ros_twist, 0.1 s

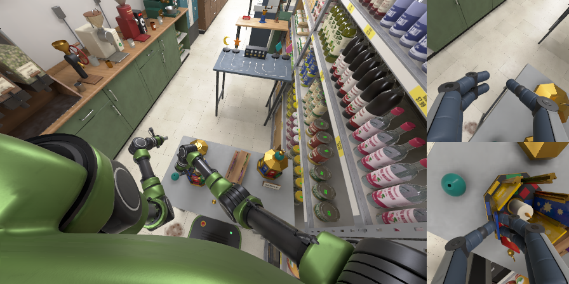R 378 265 138, 10 -10 -99, 73 -67 15, 2, tips 0 -11 144, 12 8 147, -12 8 147. L 510 512 211, 51 35 -79, 59 -81 2, 27, tips 0 23 146, 12 -22 147, -12 -21 147. Base. Camera 101 22 1006, 52 15 -84, 27 -96 0

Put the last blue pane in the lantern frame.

right_twist: {linear: {x: 0.019, y: -0.023, z: 0.067}, angular: {x: 0.10, y: -0.05, z: 0.17}}
right_gripper: {position: 0.015}
right_thumb: {thumb_x: 0.000, thumb_y: -0.064, thumb_z: 0.010}
right_index: {index_x: 0.000, index_y: 0.089, index_z: -0.001}
right_middle: {middle_x: 0.000, middle_y: 0.088, middle_z: -0.006}
left_twist: {linear: {x: 0.000, y: 0.000, z: 0.000}, angular: {x: 0.00, y: 0.00, z: 0.00}}
left_gripper: {position: 0.028}
left_thumb: {thumb_x: 0.000, thumb_y: 0.000, thumb_z: 0.000}
left_index: {index_x: 0.000, index_y: 0.000, index_z: 0.000}
left_middle: {middle_x: 0.000, middle_y: 0.000, middle_z: 0.000}
cmd_vel: {linear: {x: 0.000, y: 0.000}, angular: {z: 0.00}}
